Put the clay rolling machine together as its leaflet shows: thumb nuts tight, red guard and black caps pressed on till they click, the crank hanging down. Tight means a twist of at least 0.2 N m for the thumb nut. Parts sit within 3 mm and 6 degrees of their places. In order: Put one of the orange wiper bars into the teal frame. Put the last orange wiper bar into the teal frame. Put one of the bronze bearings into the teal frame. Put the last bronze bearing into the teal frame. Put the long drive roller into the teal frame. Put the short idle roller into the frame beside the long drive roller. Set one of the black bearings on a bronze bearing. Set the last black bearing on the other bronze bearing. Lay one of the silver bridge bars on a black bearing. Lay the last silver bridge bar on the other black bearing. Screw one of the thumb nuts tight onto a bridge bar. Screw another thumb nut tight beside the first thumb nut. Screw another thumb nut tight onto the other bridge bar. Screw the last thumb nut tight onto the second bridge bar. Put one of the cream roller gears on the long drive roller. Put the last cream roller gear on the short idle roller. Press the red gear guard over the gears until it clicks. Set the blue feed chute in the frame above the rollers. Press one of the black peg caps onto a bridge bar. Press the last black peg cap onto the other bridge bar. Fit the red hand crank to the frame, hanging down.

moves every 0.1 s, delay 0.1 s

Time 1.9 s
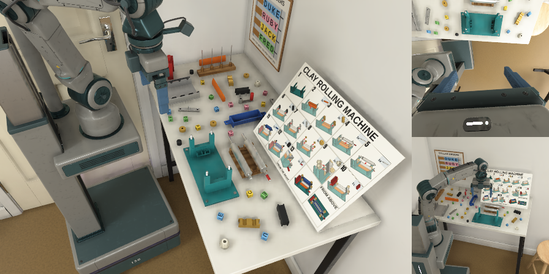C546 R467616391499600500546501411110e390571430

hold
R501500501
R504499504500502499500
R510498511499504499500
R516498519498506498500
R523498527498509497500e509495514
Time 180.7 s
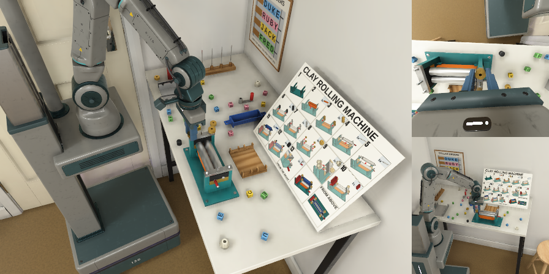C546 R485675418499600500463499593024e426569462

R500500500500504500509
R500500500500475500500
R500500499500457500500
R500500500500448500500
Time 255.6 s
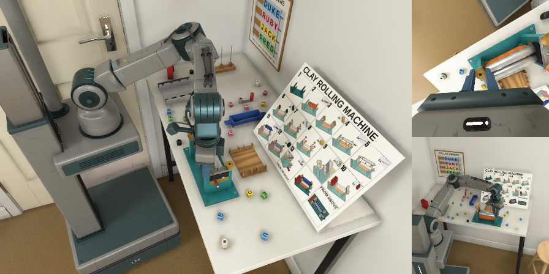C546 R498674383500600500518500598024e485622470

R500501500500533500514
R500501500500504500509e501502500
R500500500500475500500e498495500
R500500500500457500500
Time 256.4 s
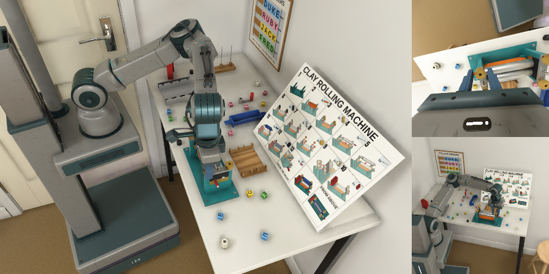C546 R498674383500600501470500595033e484619470

R500499500500445500500e490481498
R500500500500445500500
R500500500500445500500e489482497
R500500500500445500500
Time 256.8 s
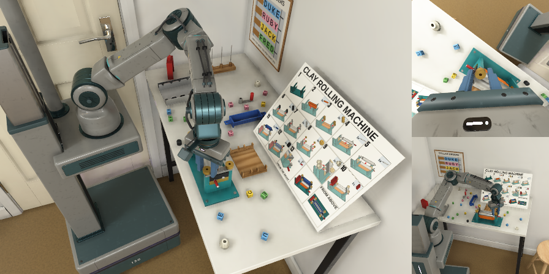C546 R498674383500600501410500543033e480611468

R500500500500445500500e487481495
R500499500500445499500
R499499500500446499500e486481493
R499499500500446500500
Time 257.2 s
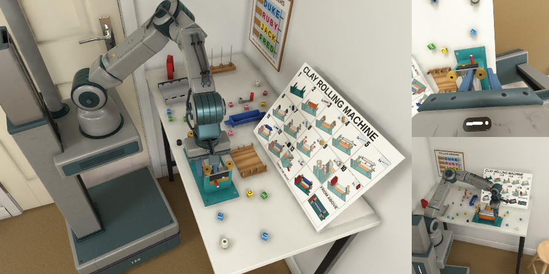C546 R498674383500600501407501463033e474602466

R501500500500445500500
R501500500500445500500e485484491
R499500500500445500500
R500500501499445500500e485485491
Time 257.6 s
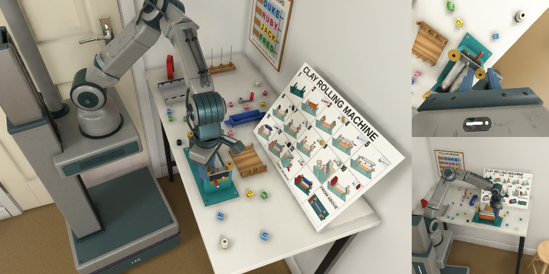C546 R498674383499600501463501407033e468595462

R499499500500445500500
R500500500500445500500e485487489
R500500499500447499500
R500500500500455500500
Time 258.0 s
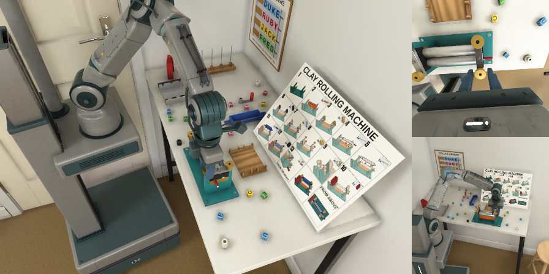C546 R498675383499600501543501410033e461588457

R500499501500465500467
R501500500500480500500e496497498
R500500500
hold
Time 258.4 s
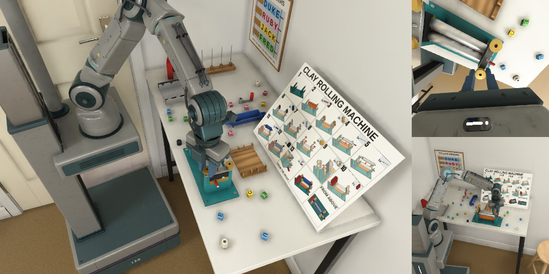C546 R498674383499600500577501436024e457585454

R500500500500503500500
R500500500500516500500
R500500500500531500500
R500500500500544500500e513510511
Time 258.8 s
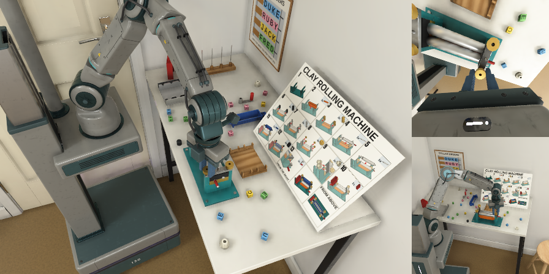C546 R498674383499600501565501424024e457586454

R500500500500552500500
R500500500500554500500
R500500500500554500500e517515512
R500500500500555501500
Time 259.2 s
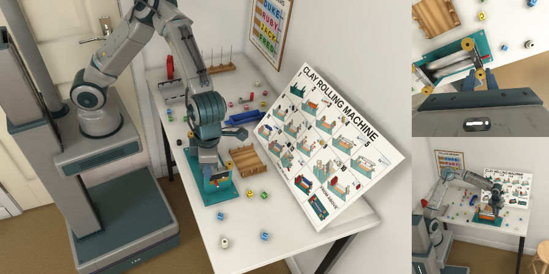C546 R498674383500600501496501400024e463590459

R500500500500555501500
R500500500500555500500e516518511
R500500500500555500500
R500500500500555500500e516520509
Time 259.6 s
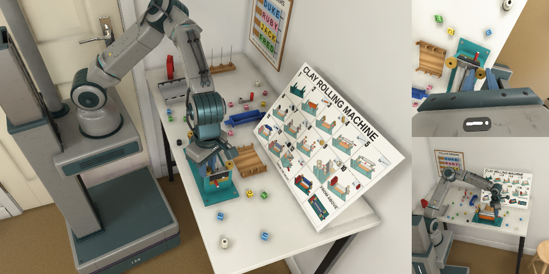C546 R498674383500600501424500435024e470597464

R500500500500555500500
R500500501500555500500e515520507
R500500501500555500500
R500500501500555501500e513521505
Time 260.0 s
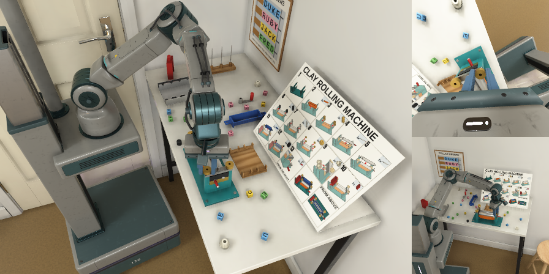C546 R498674383500600501401500512024e476606467

R500500501500555500500
R500500500500555500500e512521503
R500500500500554500500
R500500500500554500500e511521501
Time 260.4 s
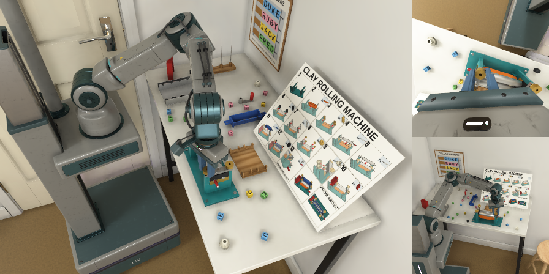C546 R498674383500600500441500581024e482614469

R500500500500555500500
R500500500500555501500e509519501
R500500500500554500500
R500500500500546500500e506516500
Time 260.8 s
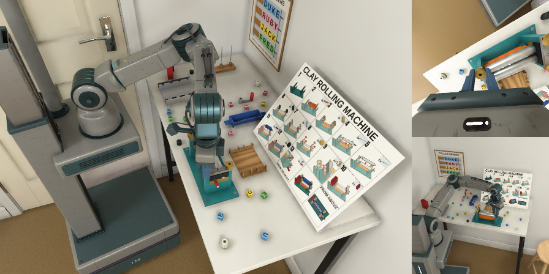C546 R498674383500600500518500598024e486622470

R500500500500535500500
R500500501500520500500
hold
hold
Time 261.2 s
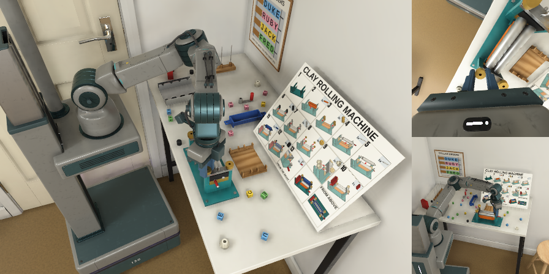C546 R498674383500600500558500582024e488627470

R500500500500500500500
hold
R500500500500497500515
R500500500500484500509
R500500500500469500500e497492500
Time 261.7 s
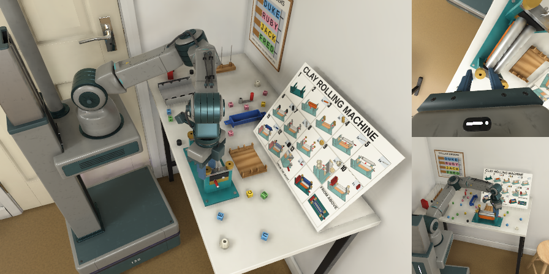C546 R498674383500600500554500584038e488627470

R500500500500456500500
R500500500500448500500e493484500
R500499500500445500500
R500500500500445500500e492482499
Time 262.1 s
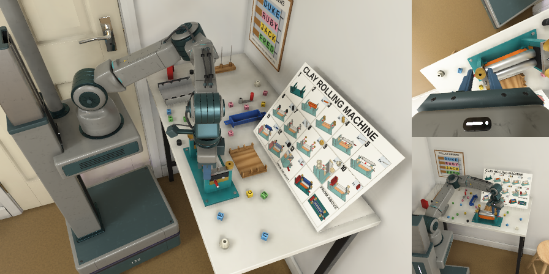C546 R498674383500600500490500599033e485622470

R500500501500445500500
R500500500500445500500e490482498
R500499500500445500500
R500500500500446500500e489481496
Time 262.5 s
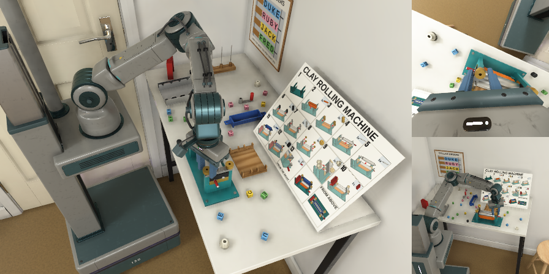C546 R498674383500600501420500560033e481613469

R499499500500446500500
R499500500500445500500e488481494
R500500500500445500500
R500500500500445500500e487482493
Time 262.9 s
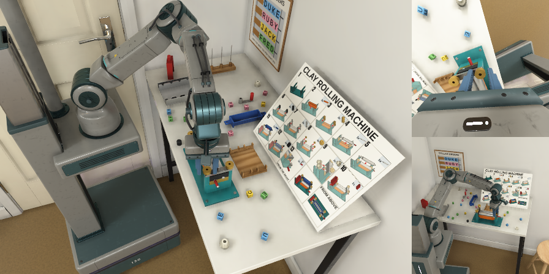C546 R498675383500600501401500483033e476605467

R500499500500445500500
R500499500500445500500e485483491
R500499500500445500500
R500500500500445500500e485484490
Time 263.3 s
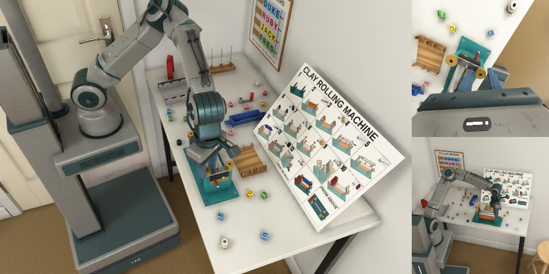C546 R498675383499600501445500416033e470597463

R500500500500445500500
R500500500500446500500e485486489
R500499500500446500500
R500499500500447500500e485488489
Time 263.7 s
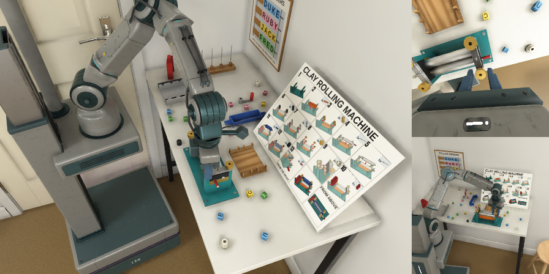C546 R498675383499600501523501403033e463590459

R500500500500454500500
R500500500500464500467
R500500500500480499500
hold
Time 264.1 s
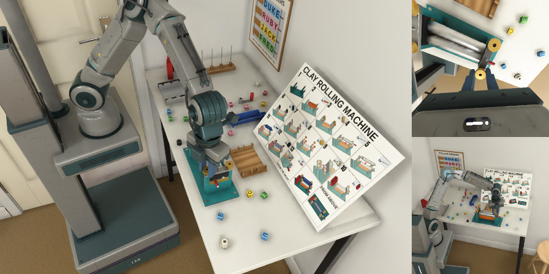C546 R498675383499600500576501435024e457586454

hold
R500500500500503500500
R500500500500516500500e507505505
R500500500500532500500
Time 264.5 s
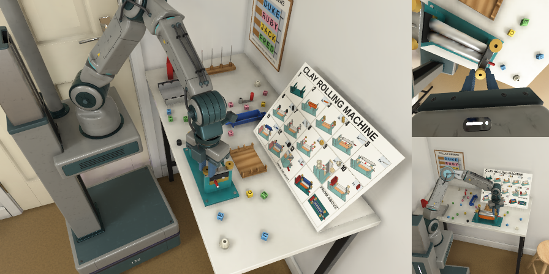C546 R498675383499600500574501433023e457585454

R500500500500544500500
R500500500500551500500e516512511
R500500500500554500500
R500500500500555500500e517516512
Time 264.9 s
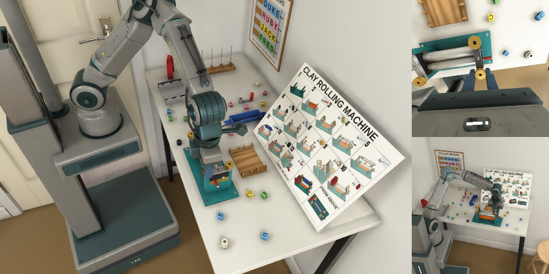C546 R498675383499600501516501401023e462589458

R499500500500555500500
R499500500500555501500e517518510
R499500500501555500500
R499500501500555500500e516519509
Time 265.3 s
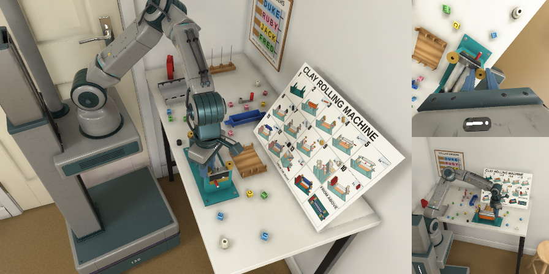C546 R498675383500600501438500421023e469596463

R500500501500555501500
R500500501500555501500e516521507
R500500501500554500500
R500500501500554500500e514521506
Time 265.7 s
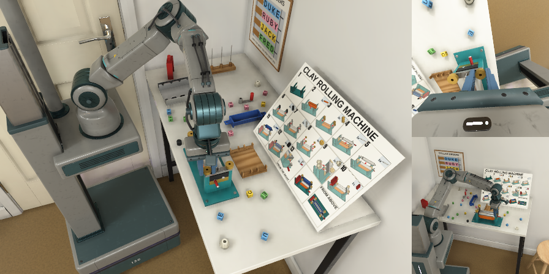C546 R498675382500600501400500491023e475604467

R500500501500555500500
R500500501500555500500e513521504
R500500501500555500500
R500500501500555500500e511520502
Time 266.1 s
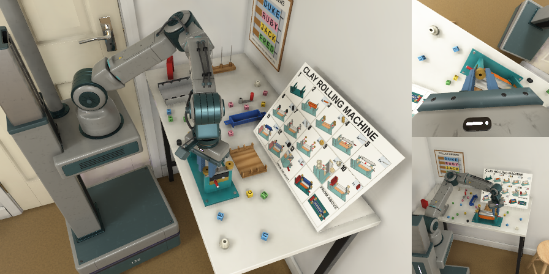C546 R498674383500600500425500567023e481613469

R500500501500555500500
R500500500500555500500e509519500
R500500500500555500500
R500500500500553500500e508519499
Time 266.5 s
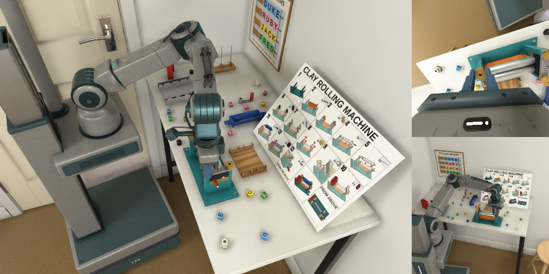C546 R498674383500600500498500600023e485621470

R501500500500546500500
R501500500500533500514
R501500500500504500510e501502500
R499500500500476500500e498494500
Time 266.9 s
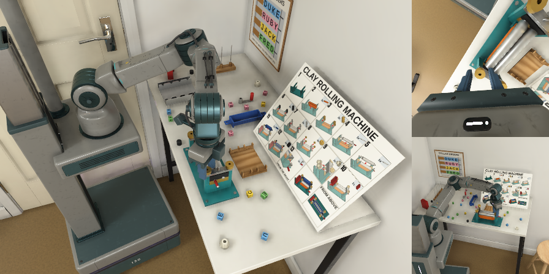C546 R498674383500600500552500585037e487627470

R499500500500457500500
R499500500500448500500e493483500
R500500500500445500500
R500500500500445500500e492483498
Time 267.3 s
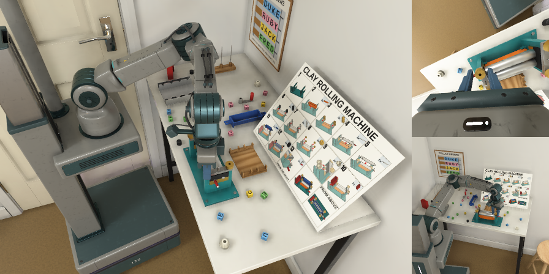C546 R498675383500600500490500599033e486622470

R500499500500445500500
R500500500500445500500e490482498
R500499500500445500500
R500500500500445500500e489481497
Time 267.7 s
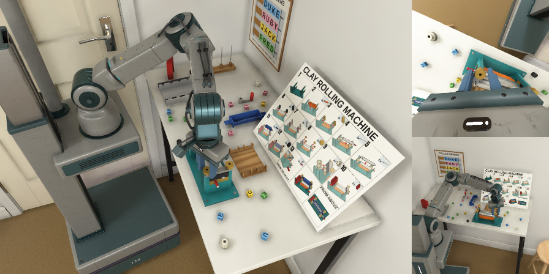C546 R498675383500600501420500560033e482614469

R500499500500445500500
R500500500500446500500e488481495
R500499500500446500500
R499500500500445500500e486482493
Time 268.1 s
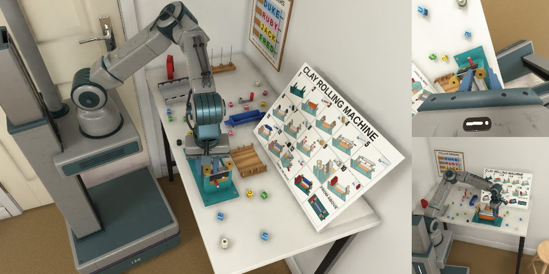C546 R498675383500600501401500483033e476605467

R499500500500445500500
R500500500500445500500e486482492
R500499500500445500500
R500500500500445500500e485484491
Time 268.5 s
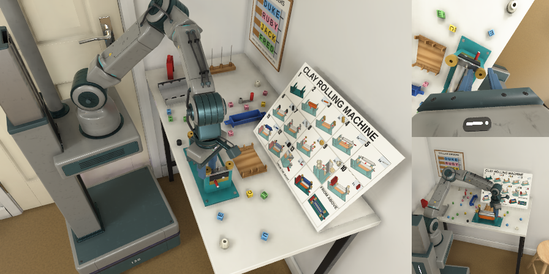C546 R498675383499600501445500416033e470597463

R500500500500445499500
R500499500500445500500e484486490
R500499500500446500500
R500500500500447500500
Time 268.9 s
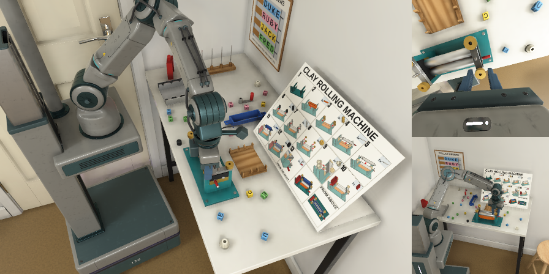C546 R497675383499600501524501403033e463590459

R500500500500454500500e488490491
R500499500500465500500
R500500501500480500500
hold
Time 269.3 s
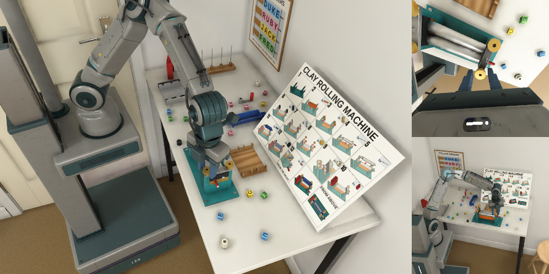C546 R498675383498600501575502434033e458586455

R500500500
hold
R500500500500500500467
R500500500500500499500
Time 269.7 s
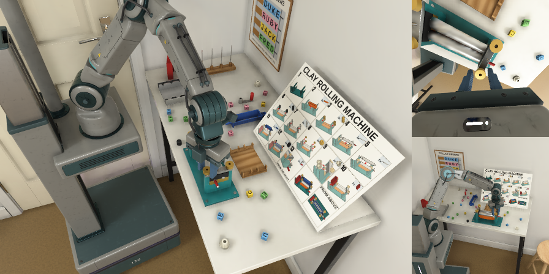C546 R498675383498600501577502436033e457586454

R500500500500503499500
R500500500500517500500
R500500500500532500500e511508509
R500500500500544500500
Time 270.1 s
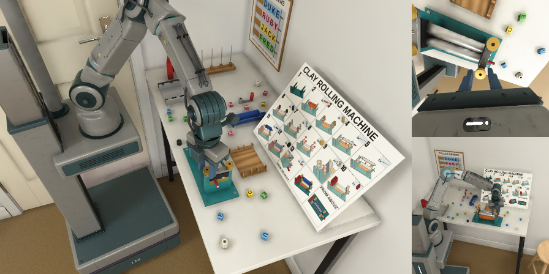C546 R498675383499600501565501424033e458586455

R500500500500551500500
R500500500500554501500e517515512
R500500500500555501500
R500500500500555500500e517517512
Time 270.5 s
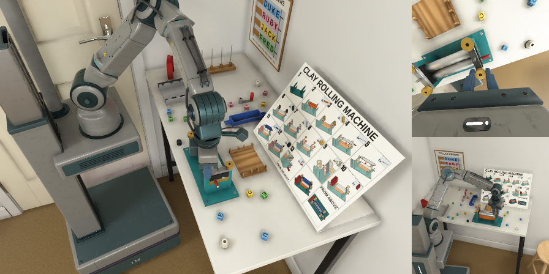C546 R498675383499600501495501400024e464591460

R500500500500555500500
R500500500500555500500e517519510
R499500500500555500500
R499500500500555501500e515519508
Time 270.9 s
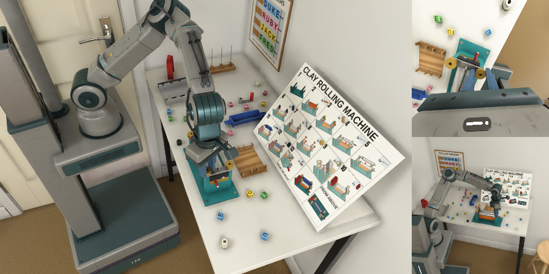C546 R498675383500600501423500436024e471598464

R500500500500554501500
R500500501500554500500e515521507
R500500501500555500500
R500500501500555500500e513521505
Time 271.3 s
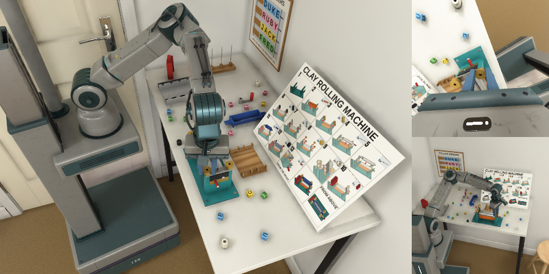C546 R498675383500600501401500512024e477607467

R500500500500555500500
R500500500500555501500e511520503
R500500500500555501500
R500500501500555500500e510520502
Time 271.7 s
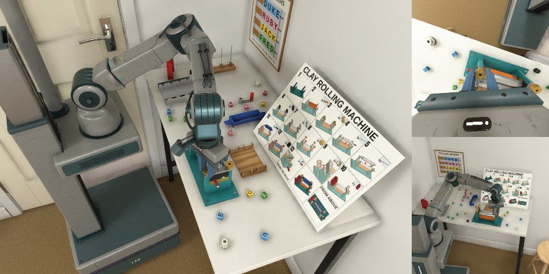C546 R498675383500600501441499581024e482615469

R500500501500555500500
R500500500500555500500e508519500
R500500500500553500500
R500500500500546500500e506515499
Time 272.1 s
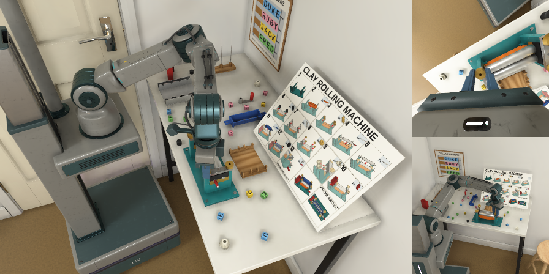C546 R498675383500600500518500598024e486623470

R500500500500533500514
R500500500500504500510
R500500500500476500500e498494500
R500500500500457500500
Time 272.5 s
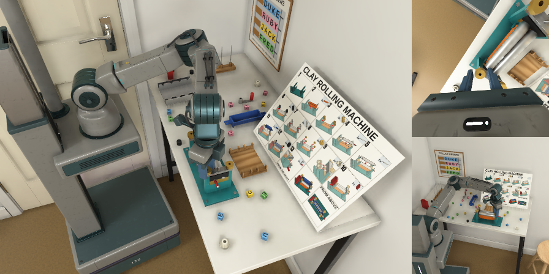C546 R498675383501600500544500590034e487627470

R500500500500448500500e494485499
R499500500500445500500
R499500500500445500500
R500500500500445500500e491482499
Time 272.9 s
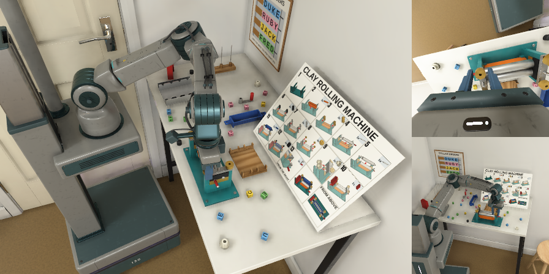C546 R498675383500600501470499595034e485621469

R500499500500445500500
R500500500500445500500e490482498
R500499500500445500500
R500500500500446500500e489482497
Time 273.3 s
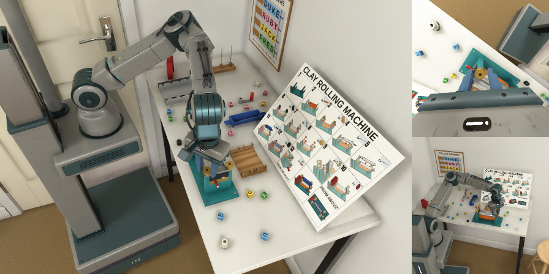C546 R498675383500600501410499543034e481612469

R500500500500446500500
R499500500500445500500e487481495
R500499500500445499500
R500500500500445500500e486482493
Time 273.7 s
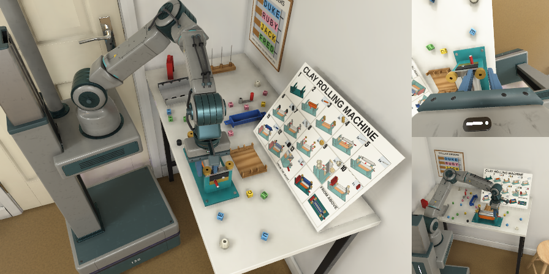C546 R498675383499600501407500464034e475604466

R500499500500445500500
R500500500500445500500e485483492
R500499500500445500500
R500500500500445500500e485484491
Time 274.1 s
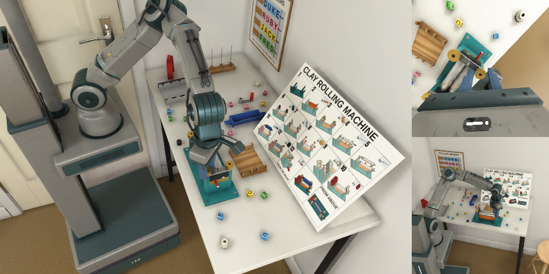C546 R497675383499600501463500407034e469596463

R500500500500445499500
R499500500500446500500
R500499500500447500500e485488490
R501499500500454500500
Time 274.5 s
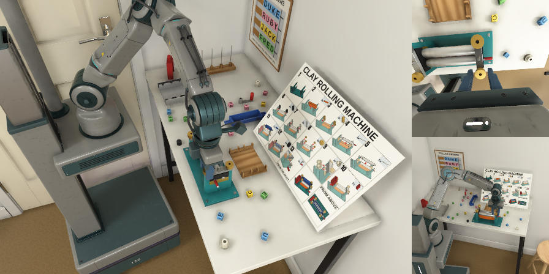C546 R497675383499600501542501409034e462589458

R500500500500465500467
R500500500500480499500
R500500500
hold
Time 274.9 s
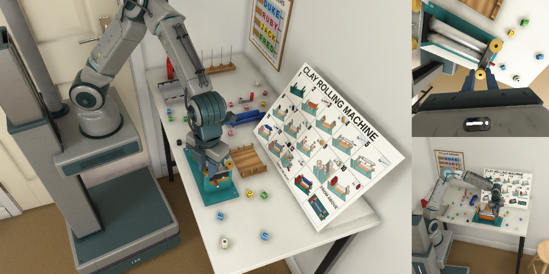C546 R498675383499600501577501436024e458586454

R500500500499503500500
R500500500499516500500e507505506
R500500500500532500500
R500500500500544500500
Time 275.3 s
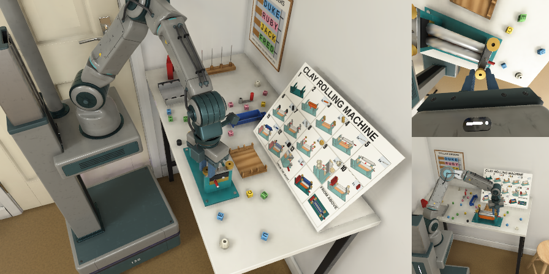C546 R498675383499600500565501424024e458586455

R500500500500551500500e516513512
R500500500500554500500
R500500500500555501500
R500500500500555501500e518518511
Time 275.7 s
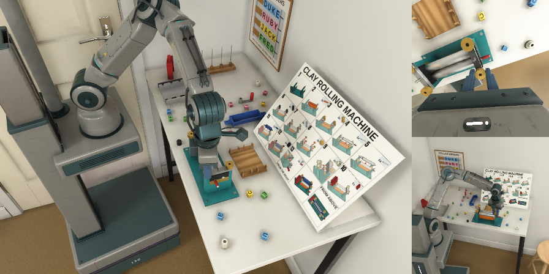C546 R498675383500600500495500400024e464591460

R500500500500555500500
R500500500500555500500e517519510
R499500500500555500500
R499500500500555500500e515520508
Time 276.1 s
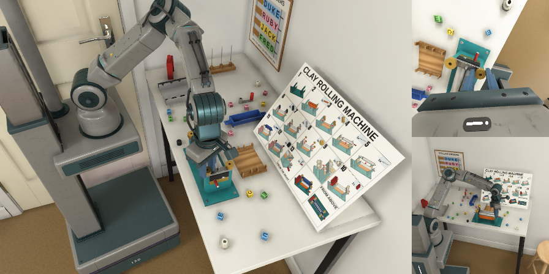C546 R498675383500600501424500436024e471599464

R500500501500555500500
R500500501500555500500e514521506
R500500501500555500500
R500500501500555500500e513521504
